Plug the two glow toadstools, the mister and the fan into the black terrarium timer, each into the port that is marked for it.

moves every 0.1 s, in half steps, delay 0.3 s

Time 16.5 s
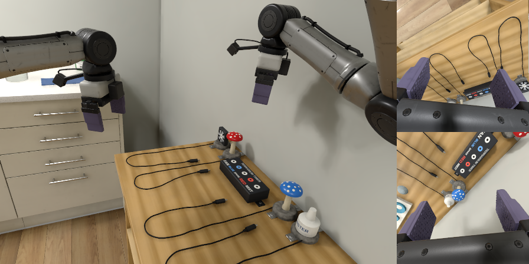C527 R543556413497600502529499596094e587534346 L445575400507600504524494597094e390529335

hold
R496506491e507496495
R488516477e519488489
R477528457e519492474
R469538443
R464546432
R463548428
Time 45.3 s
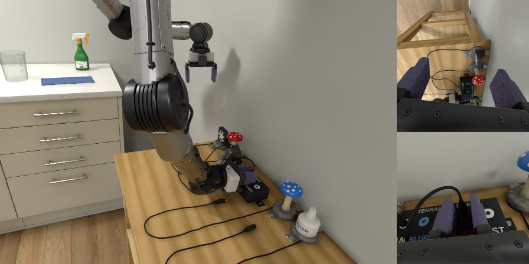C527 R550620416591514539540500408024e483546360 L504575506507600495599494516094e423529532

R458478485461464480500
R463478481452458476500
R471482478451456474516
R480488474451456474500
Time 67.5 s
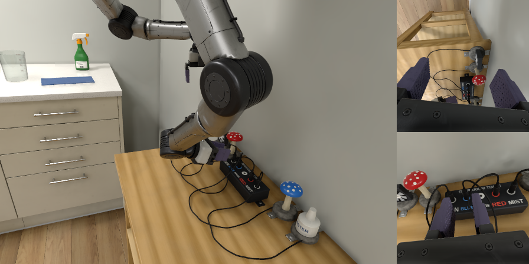C527 R526606425586533538540500408033e518532361 L504576506507600495599494516094e423529532

hold
hold
hold
hold
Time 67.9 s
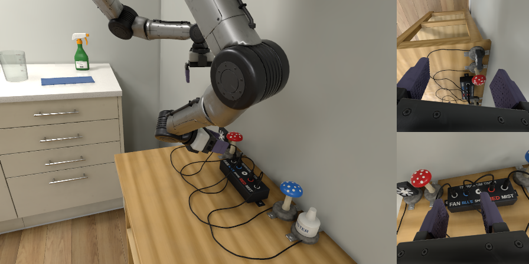C527 R522600424583542536540500408051e521528357 L504576506507600495599494516094e423529532

hold
hold
hold
hold
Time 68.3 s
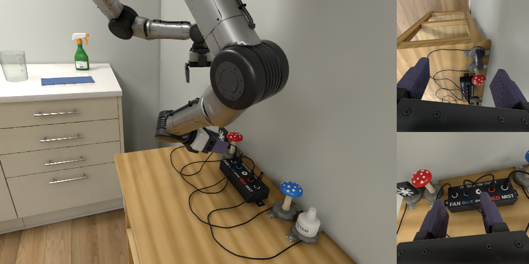C527 R522600424583542537540500408051e521528357 L504575506507600495599494516094e423529532

hold
hold
hold
hold
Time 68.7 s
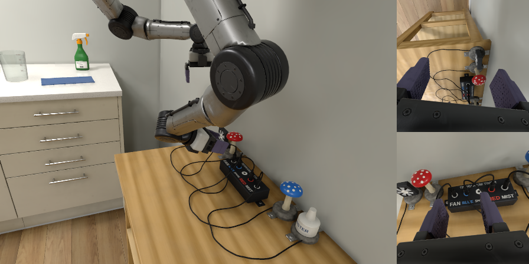C527 R522600424583542537540500408051e521528357 L504575506507600495599494516094e423529532

done
